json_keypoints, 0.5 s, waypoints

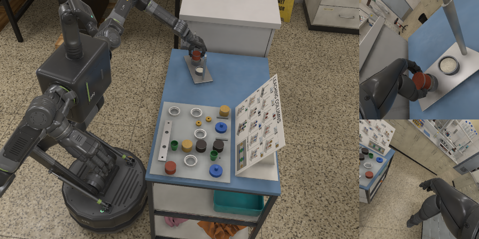R 301 -399 427, 0 0 -100, 100 0 0, 96, tips 15 -12 123, 21 106 124, 4 106 125, -13 107 122, -28 104 102. L 346 648 73, -4 12 -99, -90 -43 -1, 43, tips 15 -17 124, 24 -75 125, 6 -75 125, -10 -43 56, -22 -42 51. Base. Camera 708 -855 1283, -18 63 -76, 95 32 3
{"right": {"points": [301.2, -398.2, 547.3, 243.1, -398.6, 427.3, 359.1, -398.7, 427.2], "thumb": [15.0, -12.0, 123.1], "index": [21.1, 105.7, 124.2], "middle": [3.9, 106.3, 125.3], "ring": [-12.5, 106.7, 121.6], "little": [-28.2, 104.4, 102.2]}, "left": {"points": [350.9, 634.0, 192.3, 317.0, 634.2, 72.9, 374.3, 661.6, 73.6], "thumb": [15.5, -16.9, 124.2], "index": [24.4, -75.3, 125.3], "middle": [6.3, -75.5, 124.9], "ring": [-10.1, -43.3, 55.8], "little": [-21.8, -41.5, 51.3]}, "base": [0.0, 0.0, 0.000]}

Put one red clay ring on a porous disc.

{"right": {"points": [301.1, -398.3, 547.3, 242.9, -398.7, 427.3, 358.9, -398.8, 427.2]}, "left": {"points": [352.6, 632.9, 189.7, 324.5, 635.5, 70.5, 368.8, 656.6, 70.6], "thumb": [16.7, -31.8, 121.4], "index": [22.7, -67.9, 124.3], "middle": [6.2, -67.9, 123.2], "ring": [-10.4, -42.7, 55.9], "little": [-21.2, -41.1, 51.7]}, "base": [-0.1, -0.1, 0.000]}
